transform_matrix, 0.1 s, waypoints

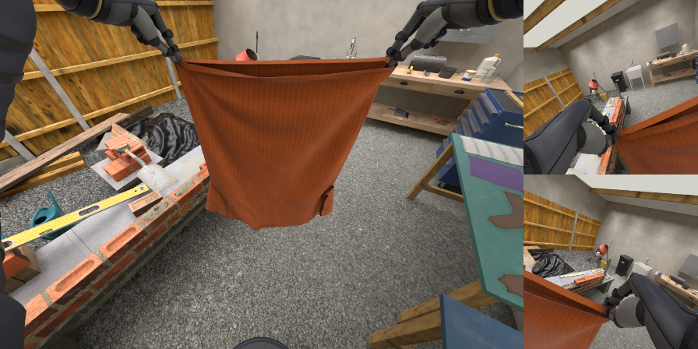R 598 -231 1563, 32 35 -88, 94 1 34, 0, tips 13 42 125, 23 48 125, 7 52 126, -10 43 56, -22 42 51. L 598 235 1563, 32 -34 -88, -94 0 -34, 0, tips 12 -43 124, 22 -44 123, 7 -54 125, -10 -43 56, -22 -42 51. Base. Head 4 43. Camera 133 7 1653, 73 5 -69, 7 -100 0
right matrix: -0.127 0.940 0.316 0.598 0.938 0.010 0.346 -0.231 0.322 0.340 -0.884 1.563; gripper: 0.000; thumb: 0.013 0.042 0.125; index: 0.023 0.048 0.125; middle: 0.007 0.052 0.126; ring: -0.010 0.043 0.056; little: -0.022 0.042 0.051
left matrix: -0.116 -0.939 0.323 0.598 -0.940 -0.001 -0.341 0.235 0.321 -0.343 -0.883 1.563; gripper: 0.000; thumb: 0.012 -0.043 0.124; index: 0.022 -0.044 0.123; middle: 0.007 -0.054 0.125; ring: -0.010 -0.043 0.056; little: -0.022 -0.042 0.051
base: 0.000 0.000 0.000
head: 0.073 0.756

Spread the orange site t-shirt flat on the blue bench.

right matrix: -0.123 0.941 0.314 0.598 0.934 0.002 0.357 -0.232 0.336 0.337 -0.880 1.563; thumb: 0.019 0.077 0.106; index: 0.019 0.033 0.117; middle: 0.004 0.034 0.116; ring: -0.010 0.044 0.056; little: -0.021 0.041 0.051
left matrix: -0.113 -0.940 0.321 0.598 -0.943 -0.001 -0.332 0.234 0.313 -0.340 -0.887 1.563; thumb: 0.020 -0.075 0.106; index: 0.018 -0.032 0.118; middle: 0.005 -0.037 0.117; ring: -0.011 -0.043 0.056; little: -0.021 -0.042 0.051
base: -0.061 0.000 0.001
